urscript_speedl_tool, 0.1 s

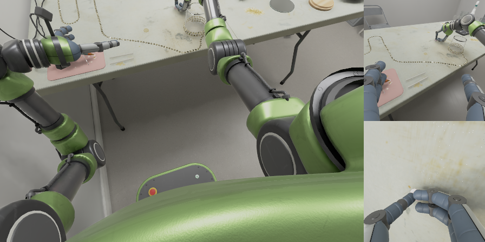R -12 514 857, -26 91 33, 56 42 -71, 0, tips 0 -24 145, 12 -8 133, -12 -8 133. L -265 335 414, 26 43 87, 96 0 -29, 126, tips 0 75 145, 12 -74 147, -12 -74 147. Camera 525, 0 91 41, 100 0 0

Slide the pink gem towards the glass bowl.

speedl(in_tool([0.026, 0.016, -0.001, 0.00, 0.00, 0.00]), a=5) # right
rq_move(255) # right
set_thumb([0.000, 0.000, 0.000]) # right
set_index([0.000, 0.000, 0.000]) # right
set_middle([0.000, 0.000, 0.000]) # right
speedl(in_tool([0.002, -0.003, -0.002, 0.00, 0.00, 0.00]), a=5) # left
rq_move(0) # left
set_thumb([0.000, 0.000, 0.000]) # left
set_index([0.000, 0.000, 0.000]) # left
set_middle([0.000, 0.000, 0.000]) # left
